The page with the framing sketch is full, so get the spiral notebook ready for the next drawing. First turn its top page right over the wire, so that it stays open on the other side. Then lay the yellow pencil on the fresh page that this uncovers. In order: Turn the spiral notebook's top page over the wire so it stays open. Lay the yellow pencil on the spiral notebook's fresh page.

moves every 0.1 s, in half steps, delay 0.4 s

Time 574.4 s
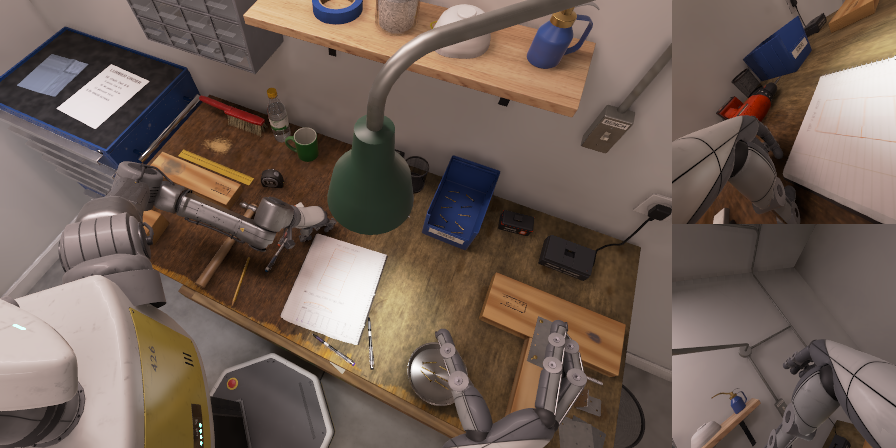C561 R540609274511514598594467494104t509490633i525612635m507613635r489613631e523672164 L472762385501600500412501452026t515479622i517420624m507453580r489457571e365686381

L496502476
L496502476
L494502483498498501500
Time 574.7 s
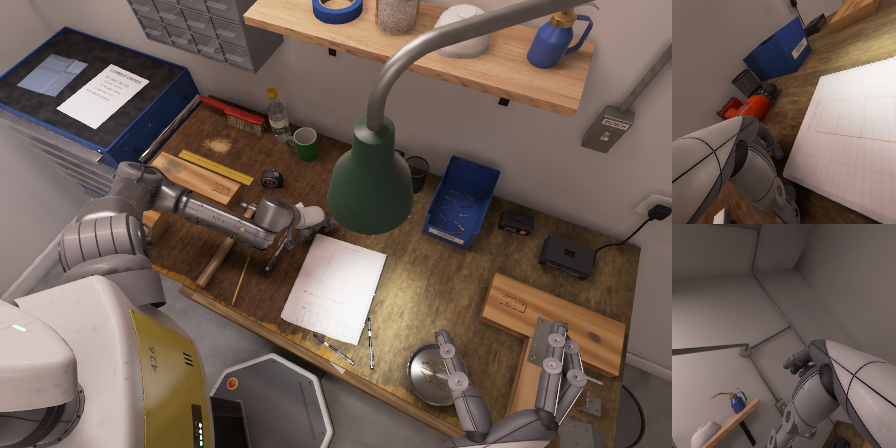C561 R540609274511514598594467494104t509490633i525612635m507613635r489613631e523672164 L472762385501600500412501452027t515479622i517420624m507453580r489457571e365686381

L494500487497498499500
L495498491499500496500
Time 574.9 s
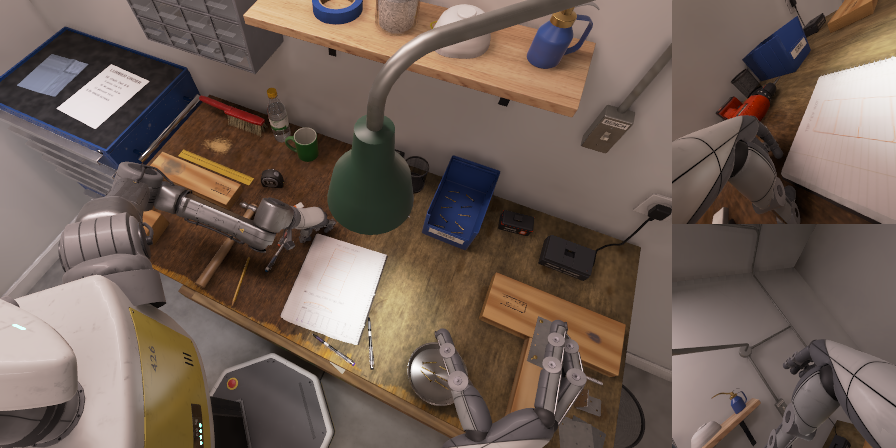C561 R540609274511514598594467494104t509490633i525612635m507613635r489613631e523672164 L472762383500600500412500452027t515479622i516419623m507453580r489457571e365686381

L495496491497500492500
L495494493496500489500i500502500
